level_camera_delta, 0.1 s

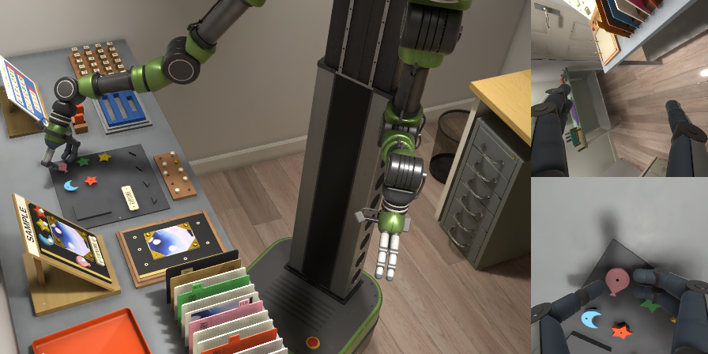R -500 1425 1546, -2 100 -5, 45 5 89, 33, tips 0 -26 129, 12 25 130, -12 24 131. L 351 1194 998, -16 65 -74, 13 76 64, 126, tips 0 75 145, 12 -74 147, -12 -74 147. Base. Camera 1434, 5 68 73, 100 -8 0

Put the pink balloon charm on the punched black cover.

R500505499500500500499t500500500i500500500m500500500 L500500500 B500500500
